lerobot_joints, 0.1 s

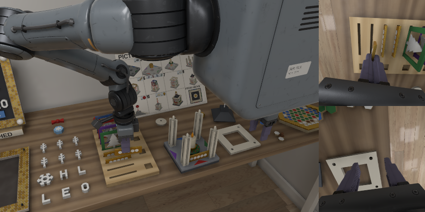R joints 66 60 -122 120 -45 -35 50, 240 -288 66, 0 0 -100, -100 1 0, 56. L joints 78 47 -124 118 -54 -27 53, 312 238 104, 2 0 -100, 98 -20 2, 5. Torso joints 670. Base. Camera -377 420 749, 76 -34 -55, -40 -92 2
{"right_j1.pos": 66.1, "right_j2.pos": 60.4, "right_j3.pos": -122.3, "right_j4.pos": 120.3, "right_j5.pos": -45.2, "right_j6.pos": -34.7, "right_j7.pos": 49.5, "right_grip.pos": 59, "left_j1.pos": 78.3, "left_j2.pos": 47.5, "left_j3.pos": -123.7, "left_j4.pos": 118.0, "left_j5.pos": -53.9, "left_j6.pos": -27.0, "left_j7.pos": 53.0, "left_grip.pos": 5, "t1.pos": 670.1, "forward.pos": 0.0, "left.pos": 0.0, "turn_left.pos": 0.0}

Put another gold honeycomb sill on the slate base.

{"right_j1.pos": 66.1, "right_j2.pos": 60.4, "right_j3.pos": -122.3, "right_j4.pos": 120.3, "right_j5.pos": -45.2, "right_j6.pos": -34.7, "right_j7.pos": 49.6, "right_grip.pos": 60, "left_j1.pos": 81.4, "left_j2.pos": 40.4, "left_j3.pos": -122.1, "left_j4.pos": 121.5, "left_j5.pos": -60.2, "left_j6.pos": -25.7, "left_j7.pos": 54.6, "left_grip.pos": 0, "t1.pos": 670.2, "forward.pos": -0.1, "left.pos": 0.1, "turn_left.pos": 0.0}
